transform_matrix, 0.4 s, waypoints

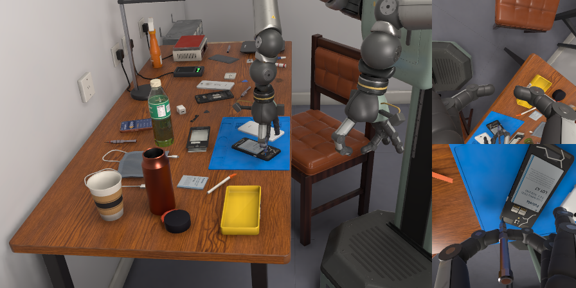R 496 -96 60, 0 0 -100, -63 -78 0, 5, tips 0 -13 129, 23 81 144, 0 10 131, -23 81 144. L 473 288 217, 18 1 -98, 98 -2 18, 26, tips 0 23 129, 23 -102 129, 0 -21 131, -23 -102 129. Base. Camera 1066 996 770, -30 -81 -49, -92 39 -8
right matrix: 0.780 -0.626 -0.004 0.496 -0.626 -0.780 0.001 -0.096 -0.003 0.002 -1.000 0.060; gripper: 0.005; thumb: 0.000 -0.013 0.129; index: 0.023 0.081 0.144; middle: 0.000 0.010 0.131; ring: -0.023 0.081 0.144
left matrix: 0.017 0.983 0.184 0.473 1.000 -0.019 0.007 0.288 0.011 0.184 -0.983 0.217; gripper: 0.026; thumb: 0.000 0.023 0.129; index: 0.023 -0.102 0.129; middle: 0.000 -0.021 0.131; ring: -0.023 -0.102 0.129
base: 0.000 0.000 0.000

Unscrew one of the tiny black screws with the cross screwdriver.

right matrix: 0.969 0.248 -0.004 0.497 0.248 -0.969 -0.005 -0.099 -0.005 0.004 -1.000 0.058; gripper: 0.000; thumb: 0.000 0.007 0.115; index: 0.023 0.082 0.144; middle: 0.000 -0.023 0.095; ring: -0.023 0.082 0.144
left matrix: 0.016 0.984 0.180 0.473 1.000 -0.016 -0.003 0.288 0.000 0.180 -0.984 0.217; gripper: 0.027; thumb: 0.000 0.024 0.129
